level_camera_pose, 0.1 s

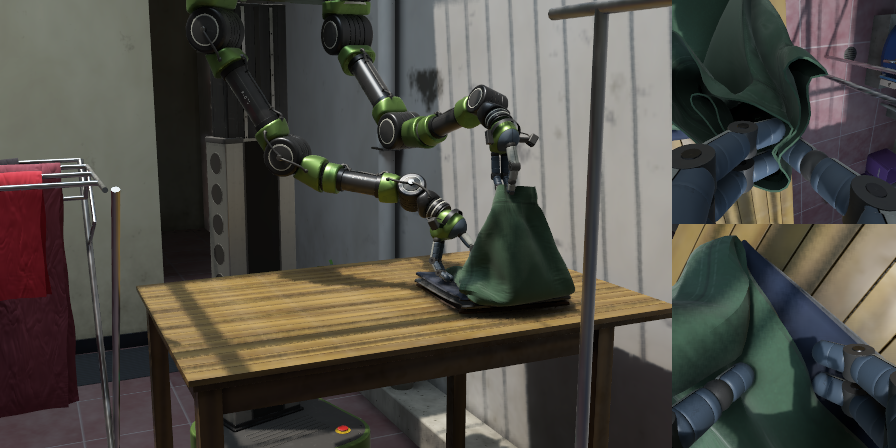R 283 454 1792, 16 89 -42, -85 35 40, 37, tips 0 -28 145, 12 27 147, -12 26 146. L 380 241 1710, 4 92 -38, 21 -38 -90, 0, tips 0 6 146, 12 -8 147, -12 -9 147. Base. Camera 1328, 0 18 98, 100 1 0
R571613698516589458415535540037t500500500i500500500m500500500 L595560677504592462521462410000t500500500i500500500m500500500 B500500500

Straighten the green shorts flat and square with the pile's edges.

R574614699518588455416537539039m500503501 Lt500481490i500515493m500515493
